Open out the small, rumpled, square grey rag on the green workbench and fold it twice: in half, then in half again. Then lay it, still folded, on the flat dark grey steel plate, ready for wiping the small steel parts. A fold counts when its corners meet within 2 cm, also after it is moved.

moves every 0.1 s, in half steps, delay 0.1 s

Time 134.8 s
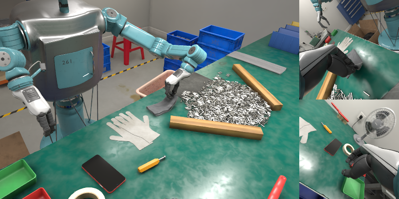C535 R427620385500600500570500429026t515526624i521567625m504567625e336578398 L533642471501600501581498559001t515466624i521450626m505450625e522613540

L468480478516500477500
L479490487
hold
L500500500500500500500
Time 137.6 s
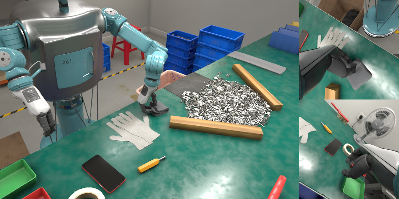C535 R426620385500600500570500429026t515526624i521567625m504567625e335577399 L513650458544585530570447547018t515469624i521436626m504437625e517610520

Lt500501500i500501499
L499498498499500503500t500502500i500499500m500498500
L498482497494498509500t500507500i500494500m500493500
L495466496488496518500i500494500
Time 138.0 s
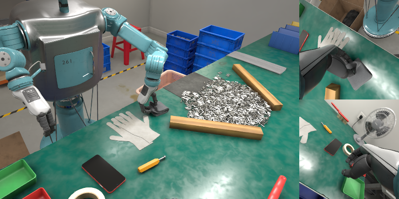C535 R427620385500600500570500429026t515526624i521567625m504567625e335577399 L512648457542586529571449549025t515473624i521433625m504433625e517610521

L493458493482494524500
L491460489482490527500
L493472493483482518500
L495486496487474509500
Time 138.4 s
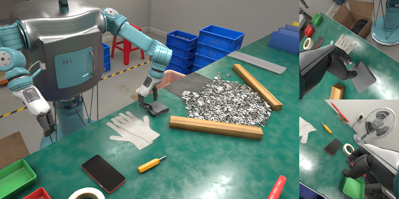C535 R427620385500600500570500429026t515526624i521567625m504567625e335577399 L510641455526594520575467558034t515478624i521429625m504428625e518610523

L498494497491468504500
L498498497492464503500
L498498497489462502500
L499498498489464502500
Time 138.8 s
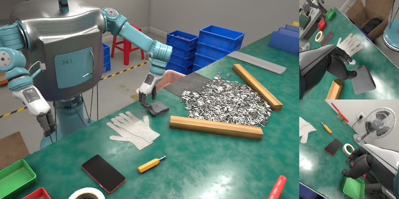C535 R427620385500600500570500429026t515526624i521567625m504567625e335577399 L509640455518597518557475578034t515478624i521429625m504428625e519613529

L499498498491464501500
L499498498491464501500
L499498498491464501500
L499498498489462502500
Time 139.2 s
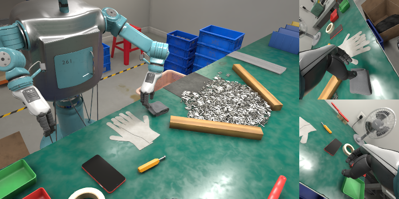C535 R426620385500600500570500429026t515526624i521567625m504567625e335577399 L509639454512598516534481592034t515478624i521429625m504428625e519616533

L498498497489462502500
L498498497491464501500
L496500498492464503500
L497500499491464504500
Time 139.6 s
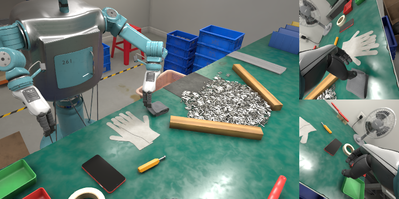C535 R427620385500600500570500429026t515526624i521567625m504567625e335577399 L508639453507599512508488599034t515478624i521429625m504428625e518619535

L497500499489464502500
L498498497491464501500
L498500497491464501500
L498500497491462501500
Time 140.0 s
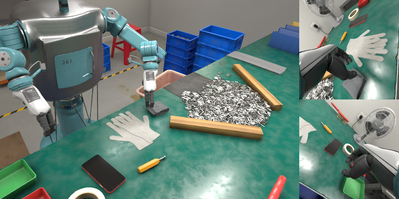C535 R426620385500600500570500429026t515526624i521567625m504567625e335577399 L507639453503600506482495598034t515478624i521429625m504428625e516622537

L496500498491464501500
L496500498491466501500
L496500498492472503500
L497502499496480501500
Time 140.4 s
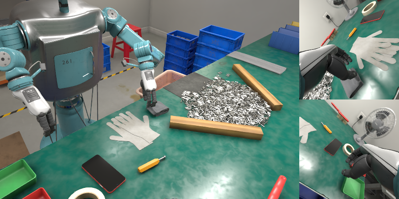C535 R427620385500600500570500429026t515526624i521567625m504567625e335577399 L506639452501600500458500591034t515478624i521429625m504428625e514625536

L500500500497490499500
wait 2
L500500500500500500500
hold
L500512500
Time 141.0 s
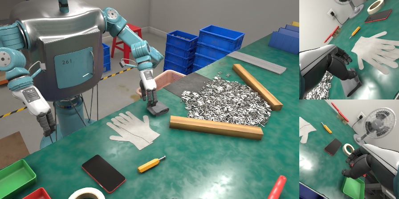C535 R427620385500600500570500429026t515526624i521567625m504567625e335577399 L506639452501600499454502589034t515478624i521429625m504428625e514626536

L497532499
L497548499
L499554498500498500500
L504550502500494500500
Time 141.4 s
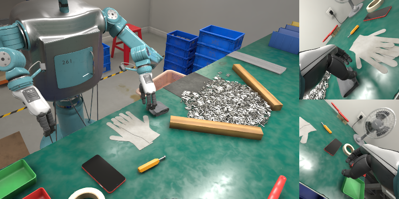C535 R427620385500600500570500429026t515526624i521567625m504567625e335577399 L506645452501600499454502589034t515478624i521429625m504428625e512628538

L513538508500488500500e498510518
L524524515500480500500
L535512520500470500500
L541504525500464500500
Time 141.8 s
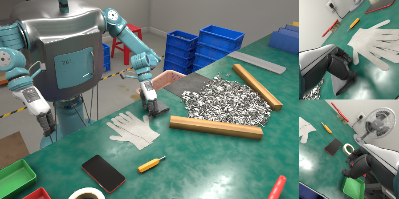C535 R427620385500600500570500429026t515526624i521567625m504567625e335577398 L509653453501600499446502584034t515478624i521429625m504428625e511631542

L542502530500462500500
L541502533500462500500
L537502538500466500500
L536500546502476499500
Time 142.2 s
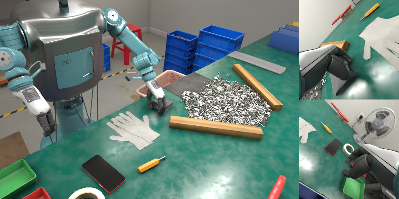C535 R427620385500600500570500429026t515526624i521567625m504567625e335577399 L518654460501600499424501565034t515478624i521429625m504428625e511632545

L534500554502488499500
L531502561500494500500
L528500563
L525500563500498500500
